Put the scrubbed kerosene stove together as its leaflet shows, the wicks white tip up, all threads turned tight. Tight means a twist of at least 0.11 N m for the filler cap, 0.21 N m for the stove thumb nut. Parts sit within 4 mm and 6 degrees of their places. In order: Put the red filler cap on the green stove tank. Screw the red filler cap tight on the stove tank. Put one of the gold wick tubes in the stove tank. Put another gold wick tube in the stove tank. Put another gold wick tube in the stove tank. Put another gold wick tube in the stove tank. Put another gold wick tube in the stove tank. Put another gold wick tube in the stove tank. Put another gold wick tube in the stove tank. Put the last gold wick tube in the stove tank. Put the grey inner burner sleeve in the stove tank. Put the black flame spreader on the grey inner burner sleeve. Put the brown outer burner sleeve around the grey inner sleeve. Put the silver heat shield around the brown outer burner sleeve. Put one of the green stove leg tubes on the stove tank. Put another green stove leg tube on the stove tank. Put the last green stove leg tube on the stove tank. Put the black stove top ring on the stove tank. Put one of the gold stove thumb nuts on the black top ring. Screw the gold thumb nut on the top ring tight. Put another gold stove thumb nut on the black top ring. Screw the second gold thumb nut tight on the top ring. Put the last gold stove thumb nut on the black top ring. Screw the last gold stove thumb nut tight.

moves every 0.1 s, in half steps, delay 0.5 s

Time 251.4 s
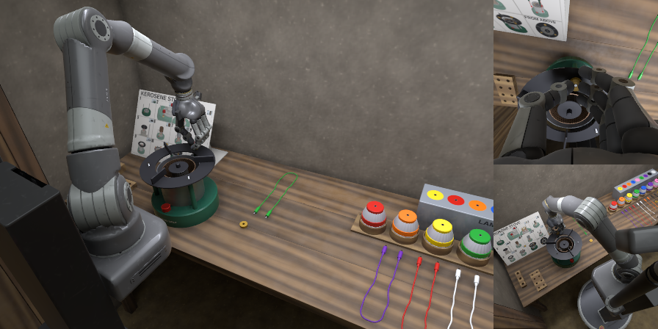C536 R436683547502600500591498458006t500485675i530513678m500515677r470514678e401560471

R500510500t500486501i500515501m500514502r500515501
R500498500t500485502i500515501m500515503r500515501
R499482497t500485502m500517504
R497470492t500493500m500510502
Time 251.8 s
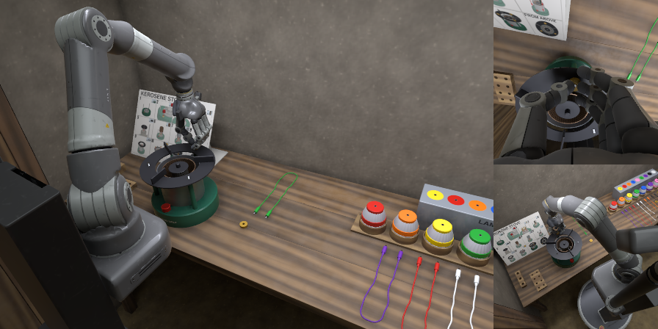C536 R437683546502600500592498461003t500486675i530511677m500513676r470511677e401560472

R496474494t500497500m500502500
hold
Rt500501500
Rm500499500
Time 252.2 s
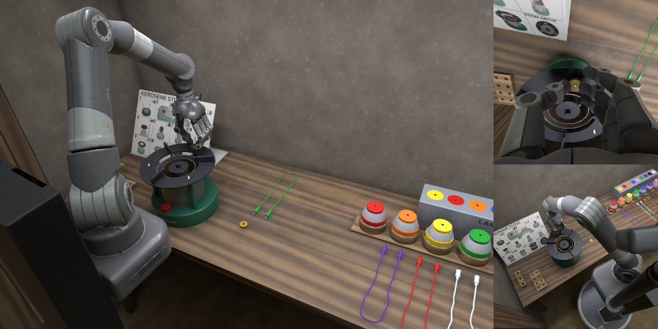C536 R437683546502600500592498461021t500476675i530523678m500520677r470523678e401560471

hold
hold
R500514500497500501500t500502500i500498500m500498500r500498500
R500526500t500510500i500489500m500490500r500490500
